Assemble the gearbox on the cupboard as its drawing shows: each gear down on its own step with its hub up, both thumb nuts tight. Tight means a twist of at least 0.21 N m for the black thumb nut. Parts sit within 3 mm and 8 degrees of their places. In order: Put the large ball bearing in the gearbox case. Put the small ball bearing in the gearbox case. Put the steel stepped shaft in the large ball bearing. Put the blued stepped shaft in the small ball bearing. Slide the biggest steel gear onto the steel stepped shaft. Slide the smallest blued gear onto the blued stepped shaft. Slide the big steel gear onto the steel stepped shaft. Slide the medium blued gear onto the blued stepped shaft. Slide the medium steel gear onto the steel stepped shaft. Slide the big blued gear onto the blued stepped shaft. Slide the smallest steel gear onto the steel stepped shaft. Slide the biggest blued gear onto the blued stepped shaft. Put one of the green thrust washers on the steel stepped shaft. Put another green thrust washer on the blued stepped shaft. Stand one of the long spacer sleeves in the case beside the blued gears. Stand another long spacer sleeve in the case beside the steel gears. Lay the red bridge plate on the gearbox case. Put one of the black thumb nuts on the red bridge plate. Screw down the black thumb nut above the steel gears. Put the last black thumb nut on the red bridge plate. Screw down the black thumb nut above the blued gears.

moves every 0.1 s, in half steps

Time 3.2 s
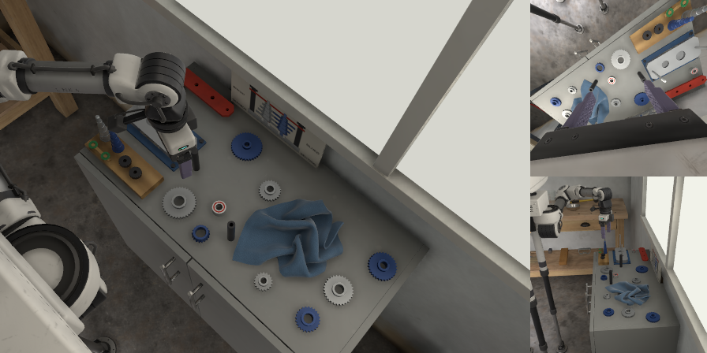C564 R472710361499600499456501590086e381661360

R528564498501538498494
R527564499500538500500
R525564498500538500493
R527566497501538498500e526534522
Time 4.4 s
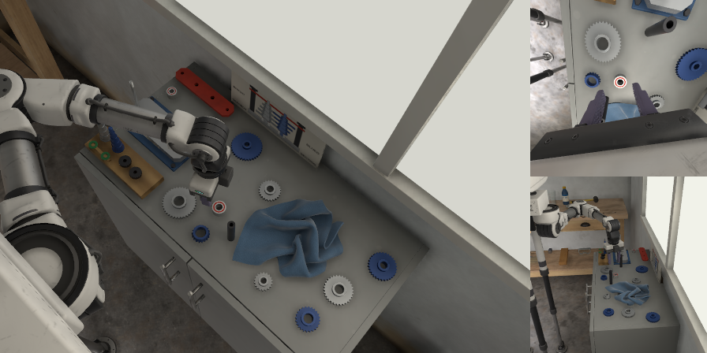C564 R487749359500600499537501593048e397684374

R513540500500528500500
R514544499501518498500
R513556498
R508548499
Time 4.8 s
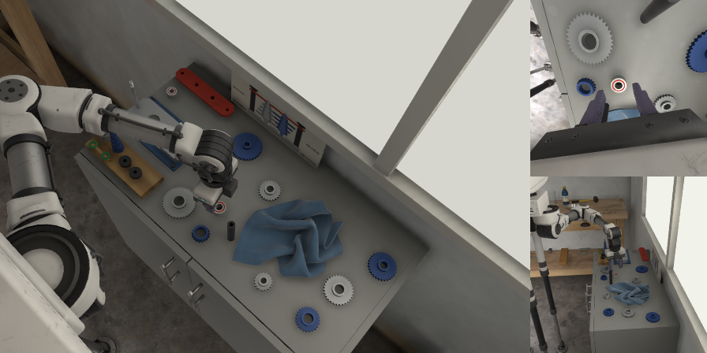C564 R490759359500600500546500589048e401690375

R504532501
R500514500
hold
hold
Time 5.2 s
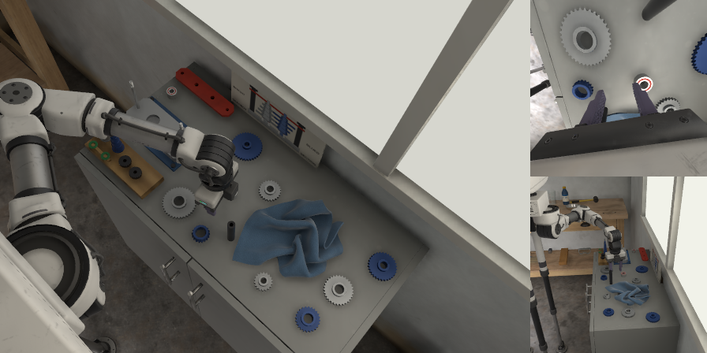C564 R490762359500600500546500589048e401692375

R500500500
hold
hold
R503500505500504500500
R508500512500508500500
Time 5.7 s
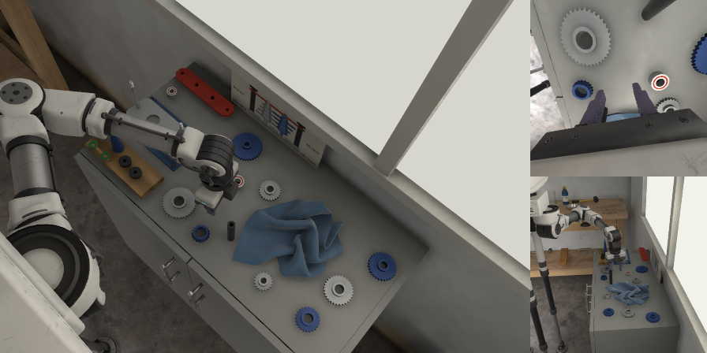C564 R490762359500600500547500588048e401692375

R517500523500516500500
R524500531500524500500
R527500536502526501500e525488511
R525500535502526501500
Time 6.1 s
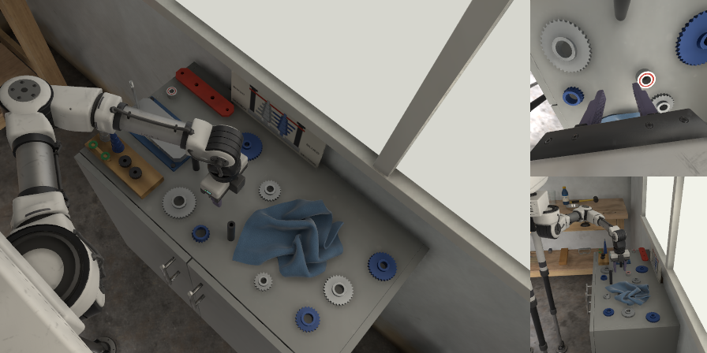C564 R495762365500600500560500580048e406691377

R519500527500520500500
R511500518500512500500
R505500510
hold
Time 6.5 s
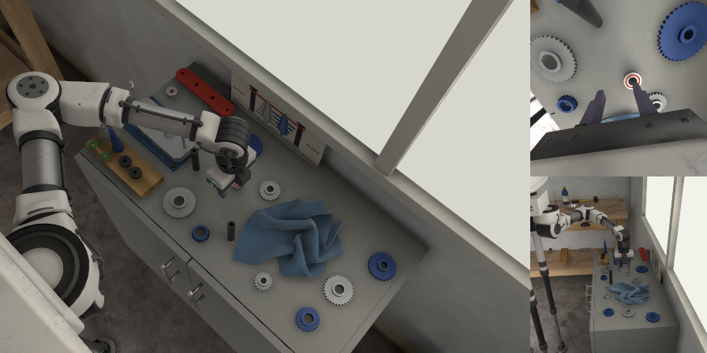C564 R498762369499600500567500574048e408690378

hold
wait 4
R498500499
hold
hold
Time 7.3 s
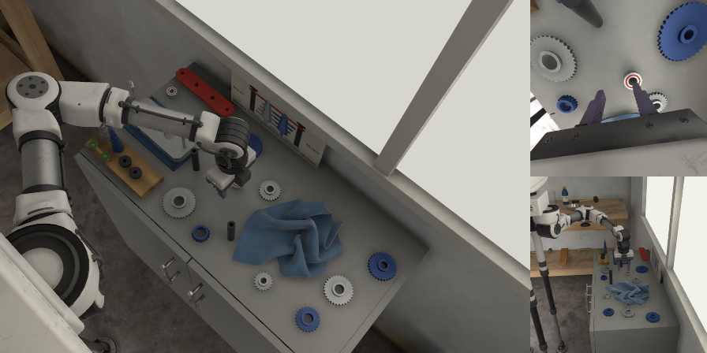C564 R498762369500600500567500574048e408690378

hold
R508500512
R513500525
R518500528
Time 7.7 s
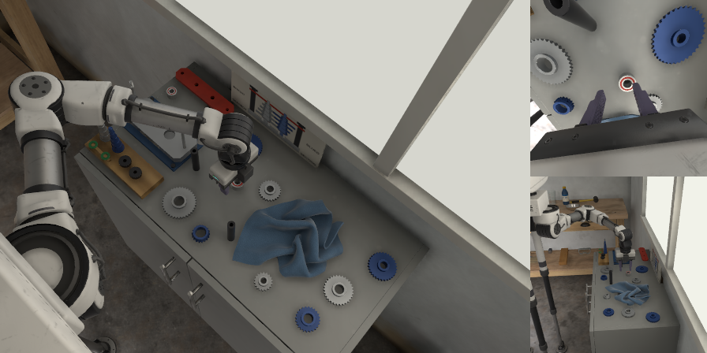C564 R499762372499600500567500574048e409690378

R516500527
R510500516
hold
hold
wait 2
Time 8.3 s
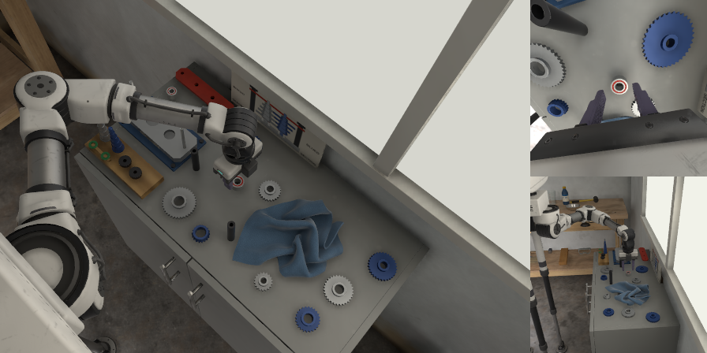C564 R501762375500600500567500574048e411691379

R500512503
R500524503
R502530501
R503528500e504508501
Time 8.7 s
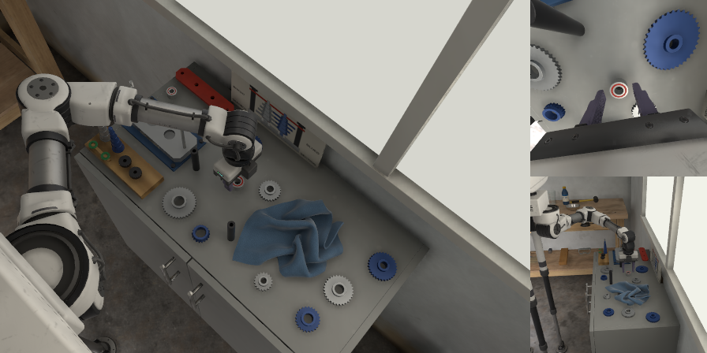C564 R501766375500600500567500574048e412693379

R500518500
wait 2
R500500500500500500460
R500500500500500500460
R500500500500500500460
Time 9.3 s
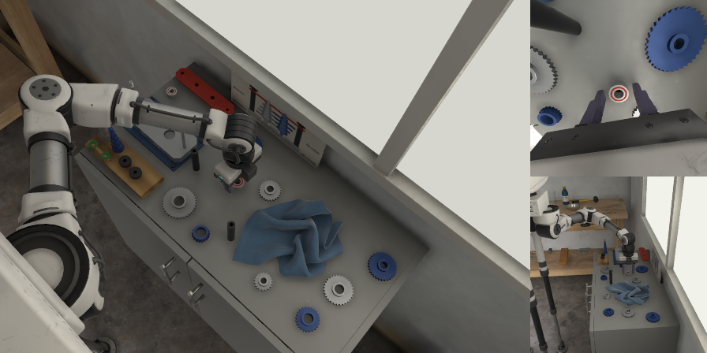C564 R501769375499600500567500574048e412693379

hold
hold
R500500500500500500463
hold
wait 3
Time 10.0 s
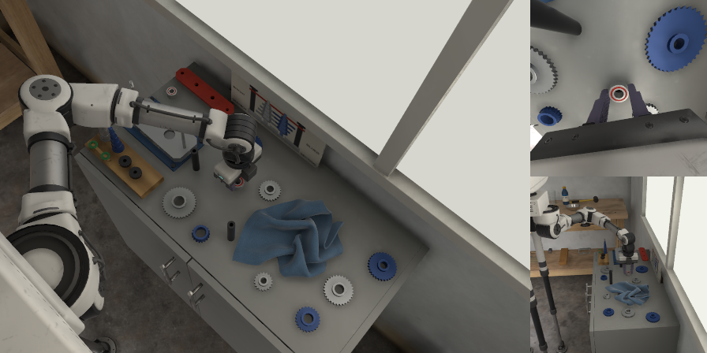C564 R501769375500600500567500574033e412693379

R500486500
R500468500
R500440500
R496418502
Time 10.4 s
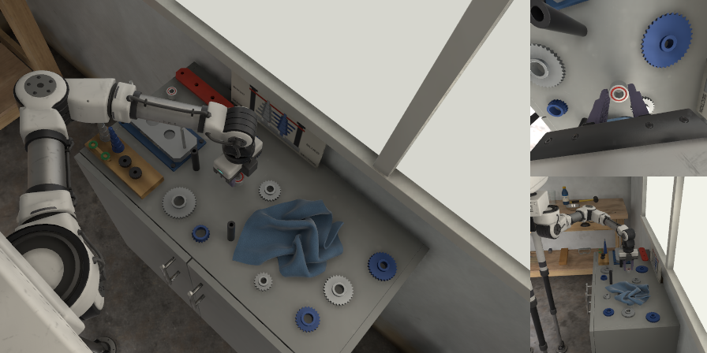C564 R501760375500600501567500574033e412690379

R487402510
R476396516e471442491
R460402529e461444485
R446414538e450454478
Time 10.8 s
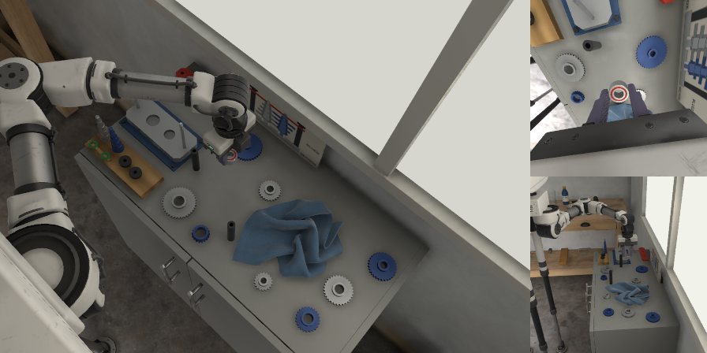C564 R495739380500600501567500574033e406679377

R431434549e440468472
R421450559e435478468
R414468563e436492467
R410480565e438500465
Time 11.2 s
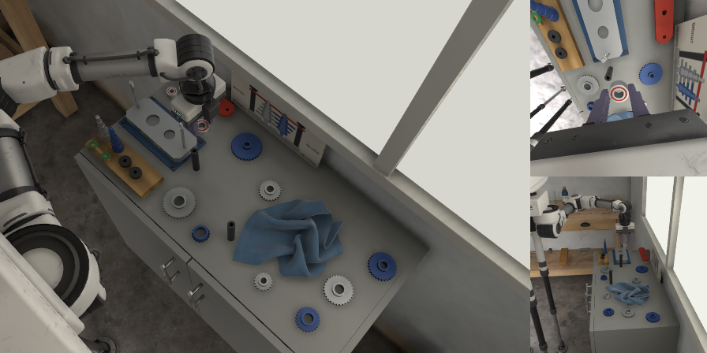C564 R481730391500600500567500574033e392675371

R409492567e445502466
R410498565e454502468
R410510565e455512469
R414524563e464516474
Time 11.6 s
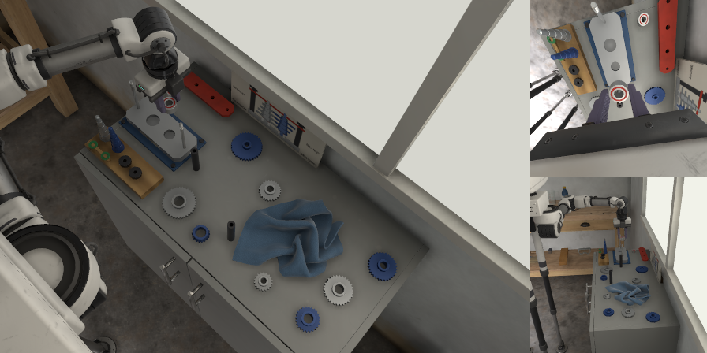C564 R460730407500600500567500574033e381676364

R422548557e469526478
R433570548e479534485
R452586535
R469594524
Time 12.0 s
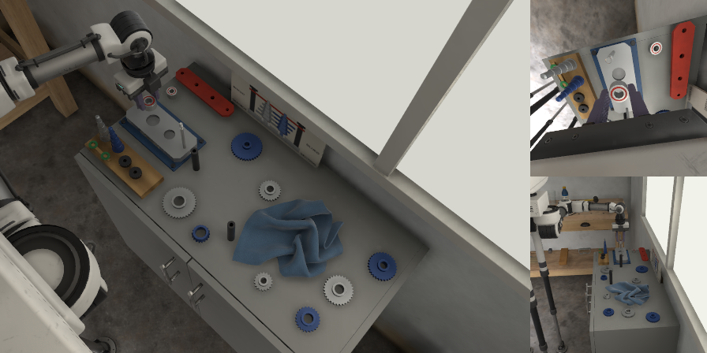C564 R448746416500600500567500574033e376683360

R485578514
R493562505e501526498
R497540500
R500524500
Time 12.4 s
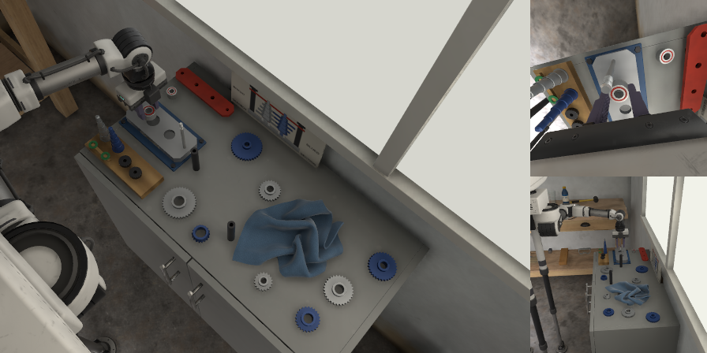C564 R446758417500600500567500574033e376690360

R500516500
R502506501
R500502500
hold
hold
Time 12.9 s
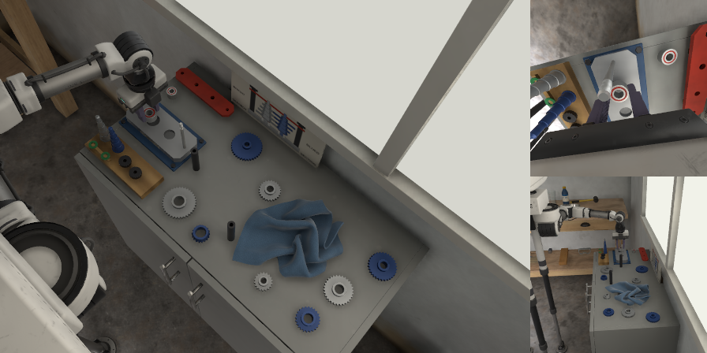C564 R446759417500600500567500574033e376691360

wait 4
R501500498
R505500497
R507500495
R508498497
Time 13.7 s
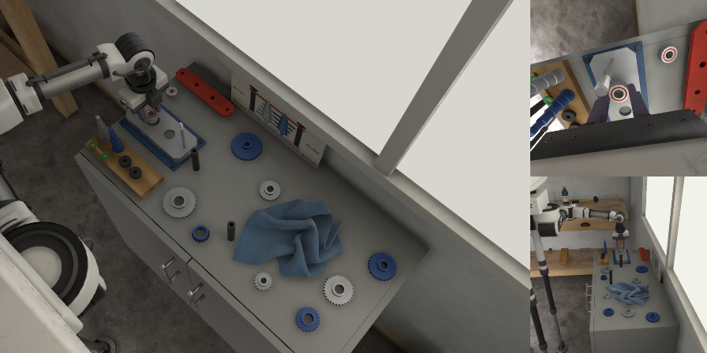C564 R447759417500600500567500574033e376691360

R505502497
R504506498
R501510498
R500510500
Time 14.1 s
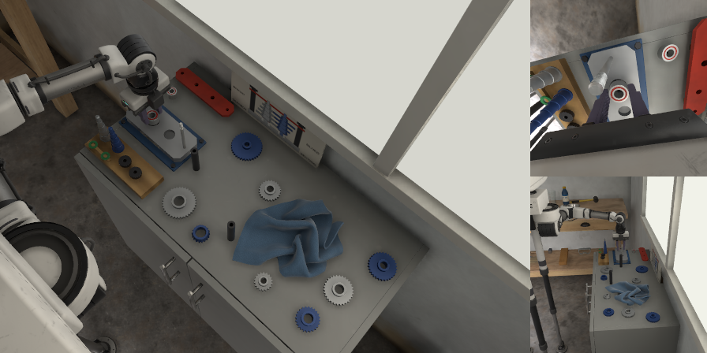C564 R448761416500600500567500574033e377692360

R500512500
R500512500
R500500500
hold
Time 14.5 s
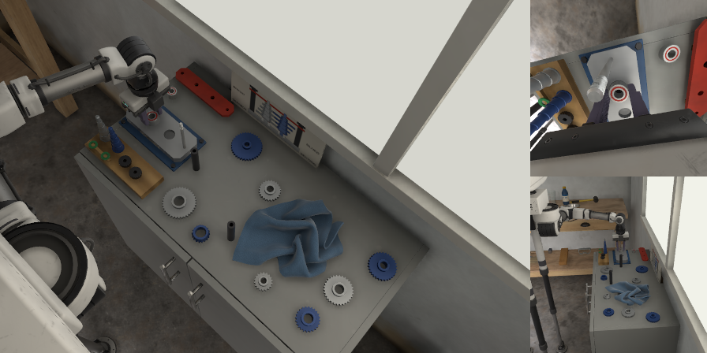C564 R448761416500600500567500574033e377693360

hold
hold
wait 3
R497498500502500501500
R497498500502500504500
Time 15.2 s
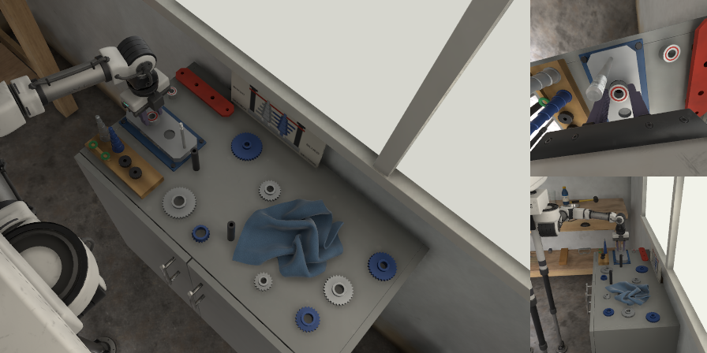C564 R448761416499600501567500574033e377693360

R498500499503500505500
R500500500505500507500
R500502500503500505500
R499506502
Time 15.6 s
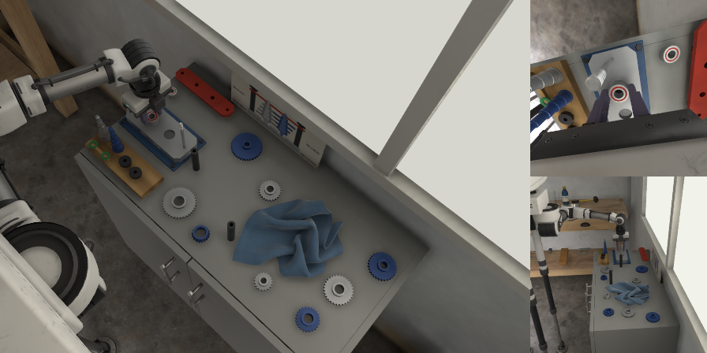C564 R448761416495600503567501574033e378692361

R499510502
R499512502
R500500500
hold
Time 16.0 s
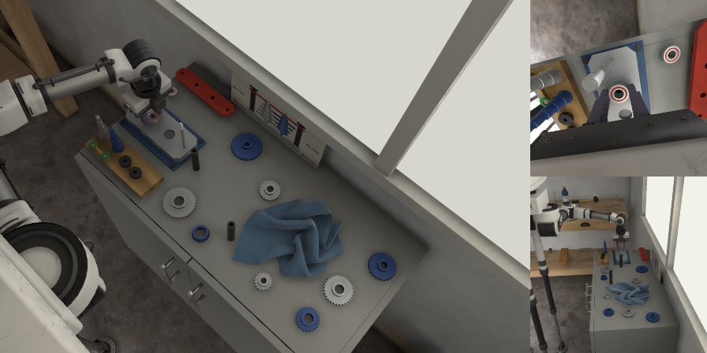C564 R448762416495600503567501574033e378692361

hold
hold
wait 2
R500500500
R500502500
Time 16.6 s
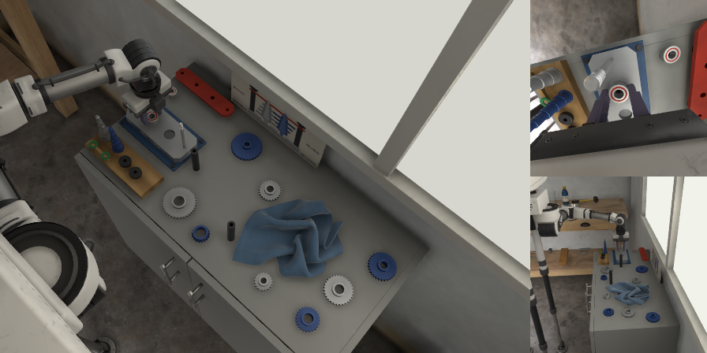C564 R448762416495600503567501574033e378692361

R500506500
R500508500
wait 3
R498506499
hold
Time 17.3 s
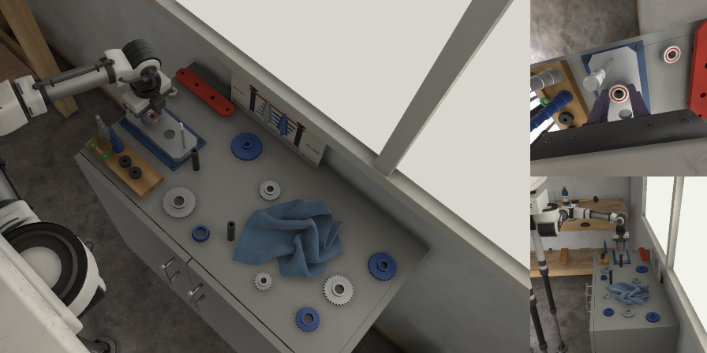C564 R448762416495600503567501574033e378692361

R499506502
R500508503
R502506501
R500506500
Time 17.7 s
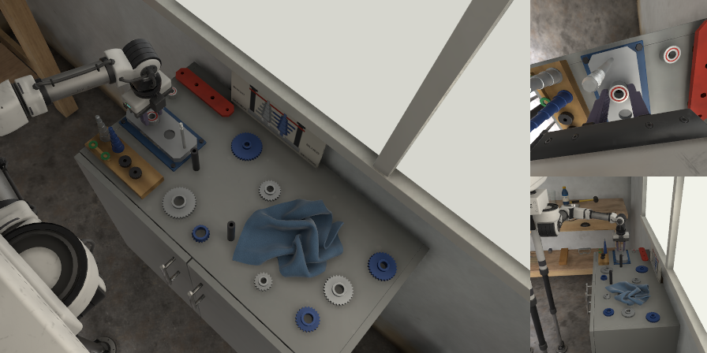C564 R448762416495600503567501574033e378692361

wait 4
R500508500
hold
R500506497
hold
hold
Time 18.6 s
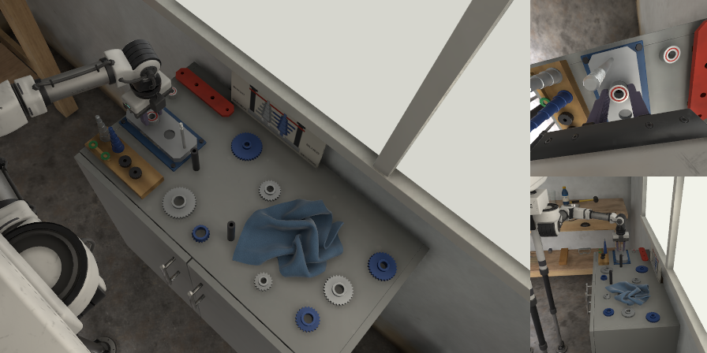C564 R448762416495600504567501574033e378692361

R498508496
R497508495
R495508496
R494508498
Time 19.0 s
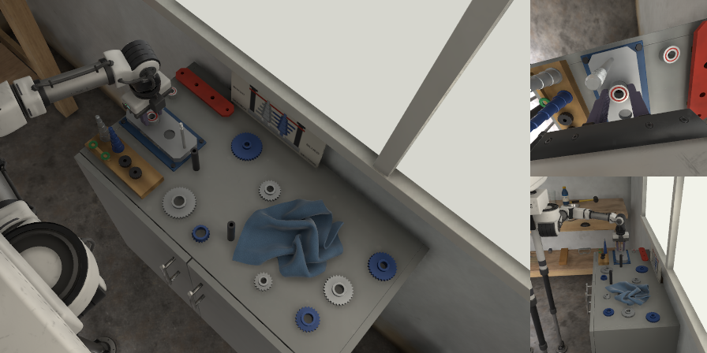C564 R448762416496600504567500574033e377692360

hold
R496506499
R494506500
R493508502
R495508503
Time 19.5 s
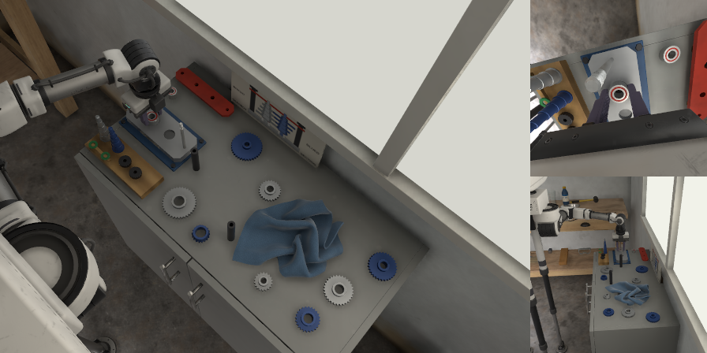C564 R448762416496600503567500574033e377692360

R497506503
R496508505
R498506506
R499506504
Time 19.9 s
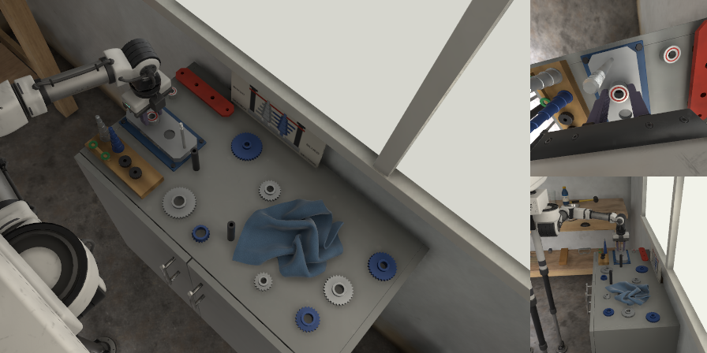C564 R448762416495600503568501574033e378692361

R500506503
R502506504
R500508503
R500506500
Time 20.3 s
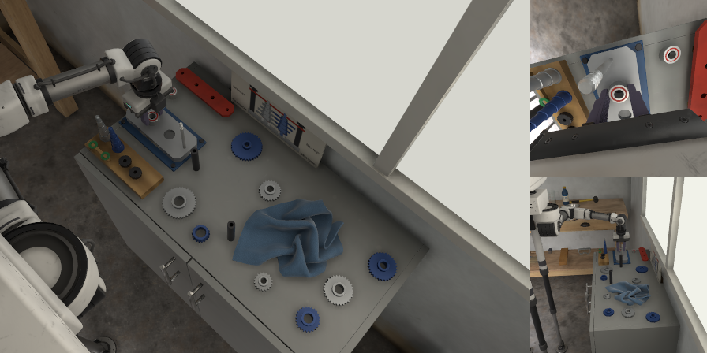C564 R448762416495600503567501574033e378693361

R502502501
R502502501
R500506500
R500508500
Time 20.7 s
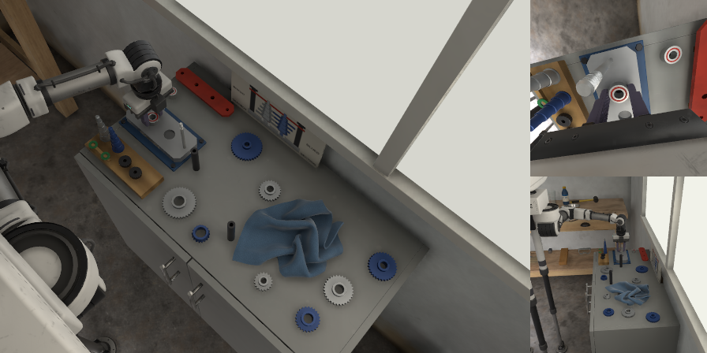C564 R448763416495600503567501574033e378693361

R500508500
R500508500
R501508498499500502500
R501510498
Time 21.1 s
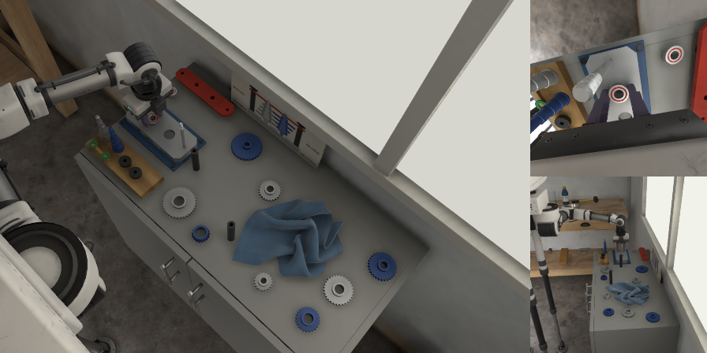C564 R448764416495600503567501574033e378694361

R501512498
hold
R500510500
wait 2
R498508499
R500500500
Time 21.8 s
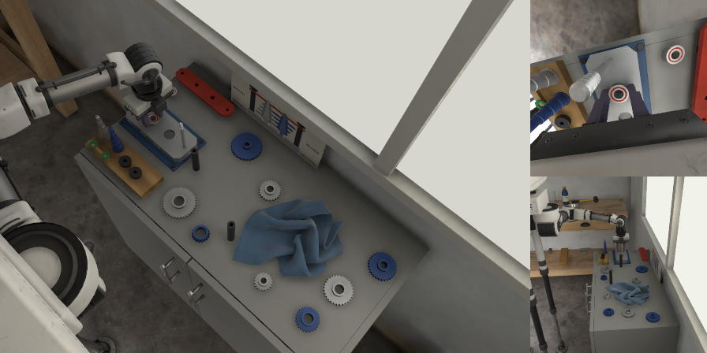C564 R448764416495600503567501574033e378694361

hold
hold
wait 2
R500502500500500500512
hold
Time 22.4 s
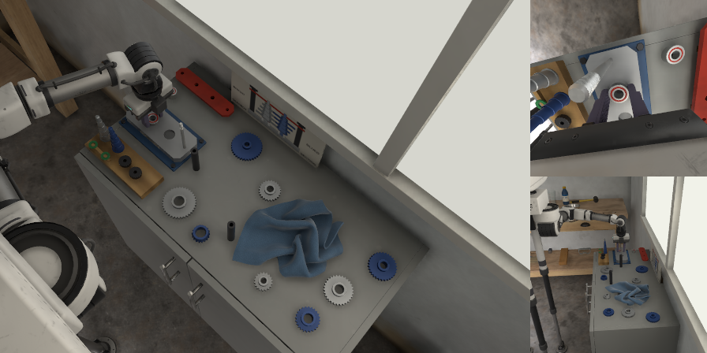C564 R448764416494600503567502574033e378694361

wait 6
R502502501
hold
hold
R502492501
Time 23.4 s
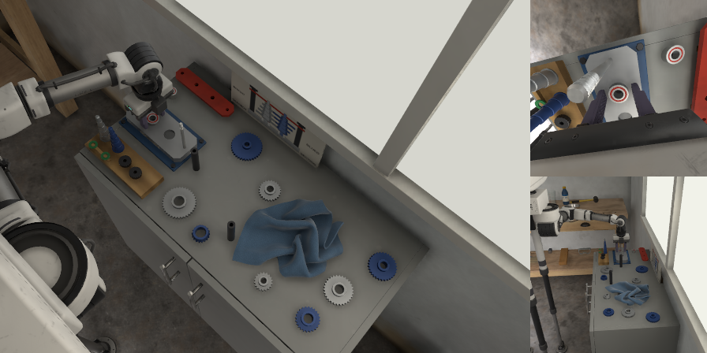C564 R448764416495600503567502574045e378694361

R502480501
R505468510
R509464523
R520468551498500496500
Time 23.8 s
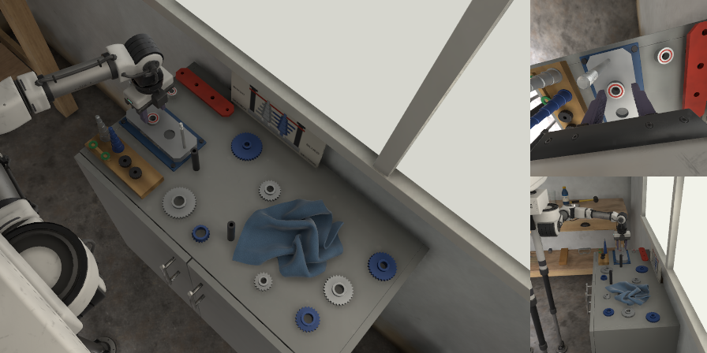C564 R449759418494600503567502574045e380691363

R530476576497500495497
R535488588497500492500e566494546
R535502588498500493500
R524518568
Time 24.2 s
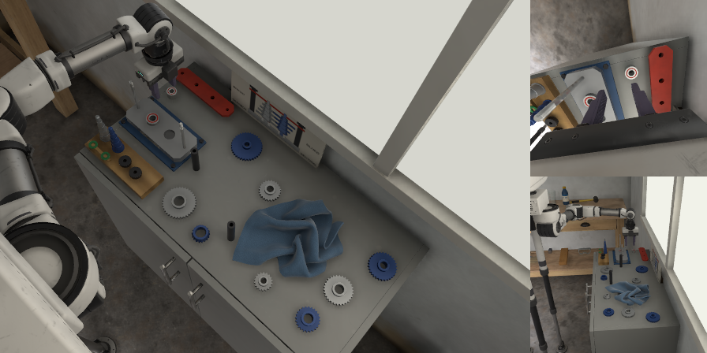C564 R456756435499600500567501574042e393691371

R516532543501500498500
R506534521
R503528505
R500514500
